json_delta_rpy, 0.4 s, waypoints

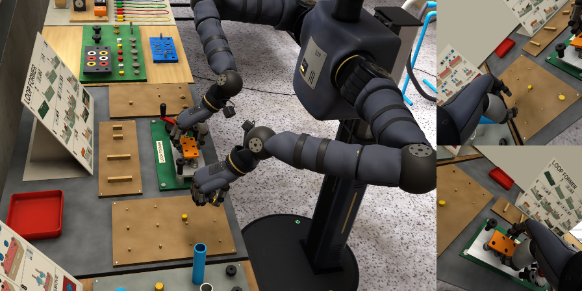R 483 72 83, -1 1 -100, 100 -3 -1, 37, tips 15 22 124, 24 73 125, 6 74 125, -10 42 56, -22 42 51. L 482 333 113, 0 0 -100, -98 19 0, 16, tips 15 -25 124, 15 -68 126, 7 -43 73, -10 -40 66, -21 -39 59. Base. Camera 685 1108 890, -21 -77 -60, -97 21 8

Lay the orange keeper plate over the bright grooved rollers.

{"right": {"position": {"x": 0.4, "y": 0.1, "z": -5.9}, "grip": 0.23, "thumb": {"thumb_x": 3.0, "thumb_y": 16.0, "thumb_z": -4.0}, "index": {"index_x": -1.7, "index_y": -9.2, "index_z": -1.7}, "middle": {"middle_x": -0.2, "middle_y": -7.8, "middle_z": -2.5}, "ring": {"ring_x": -0.2, "ring_y": 0.2, "ring_z": -0.1}, "little": {"little_x": 0.7, "little_y": -0.8, "little_z": 0.6}}, "left": {"position": {"x": 0.2, "y": -0.1, "z": -0.1}, "rotation": {"roll": 0.0, "pitch": 0.1, "yaw": -0.1}, "thumb": {"thumb_x": 0.2, "thumb_y": -0.2, "thumb_z": 0.0}, "index": {"index_x": -0.1, "index_y": 0.4, "index_z": 0.0}, "middle": {"middle_x": -0.1, "middle_y": -0.1, "middle_z": -0.4}, "ring": {"ring_x": 0.0, "ring_y": 0.1, "ring_z": -0.1}, "little": {"little_x": -0.6, "little_y": -0.1, "little_z": -0.5}}}
